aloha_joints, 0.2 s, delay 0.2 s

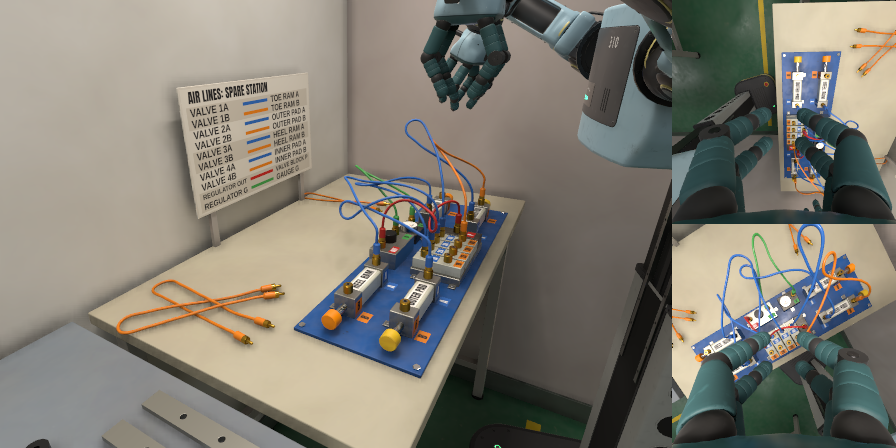R joints 121 29 -93 123 -74 100 46, 352 -90 385, 24 -23 -94, -70 -72 0, 26, tips 19 -21 131, 19 21 131, -19 21 131, -19 -21 131. L joints 121 59 -87 121 -60 107 51, 347 202 436, 0 0 -100, 96 -28 0, 26, tips 18 21 131, 19 -21 131, -19 -21 131, -19 21 131. Torso joints 842. Base. Camera 350 826 495, 26 -88 -40, -96 -27 -2
[2.112, 1.026, -1.510, 2.113, -1.044, 1.860, 0.894, 0.23, 0.018, 0.021, 0.131, 0.019, -0.021, 0.131, -0.019, -0.021, 0.131, -0.019, 0.021, 0.131, 2.115, 0.509, -1.615, 2.155, -1.283, 1.747, 0.807, 0.24, 0.019, -0.021, 0.131, 0.019, 0.021, 0.131, -0.019, 0.021, 0.131, -0.019, -0.021, 0.131, 0.842, 0.000, 0.000, 0.000]

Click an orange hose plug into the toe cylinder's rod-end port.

[2.114, 1.029, -1.508, 2.118, -1.041, 1.861, 0.897, 0.23, 0.018, 0.021, 0.131, 0.019, -0.022, 0.131, -0.019, -0.020, 0.131, -0.019, 0.021, 0.131, 2.117, 0.508, -1.613, 2.160, -1.280, 1.747, 0.812, 0.24, 0.019, -0.021, 0.131, 0.019, 0.022, 0.132, -0.019, 0.021, 0.131, -0.019, -0.021, 0.131, 0.842, 0.093, -0.027, 0.001]
